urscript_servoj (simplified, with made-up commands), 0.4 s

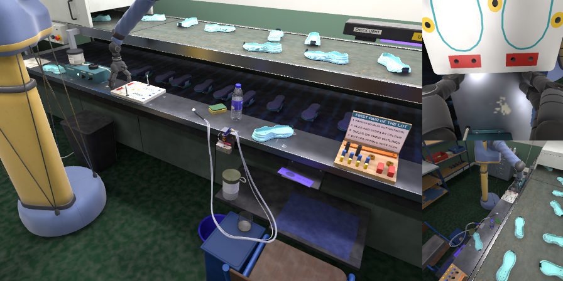R joints 71 59 -123 114 -46 -27 -9, 471 -375 774, 0 1 -100, -83 55 0, 120, tips 0 -72 176, 15 71 178, -15 70 178. Torso joints 916. Base. Camera -1393 -1128 1562, 83 5 -55, 6 -100 1
servoj([1.2442, 1.0276, -2.1441, 1.9983, -0.8095, -0.4780, -0.1568])
rq_move(55)
set_thumb([0.000, -0.072, 0.176])
set_index([0.015, 0.071, 0.178])
set_middle([-0.015, 0.070, 0.178])
set_torso([0.916])
set_base([0.000, 0.000, 0.0000])

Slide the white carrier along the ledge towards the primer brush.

servoj([1.2139, 1.1216, -2.1279, 2.0053, -0.7865, -0.4774, -0.2529])
rq_move(54)
set_middle([-0.015, 0.071, 0.178])
set_base([0.000, 0.000, 0.0001])
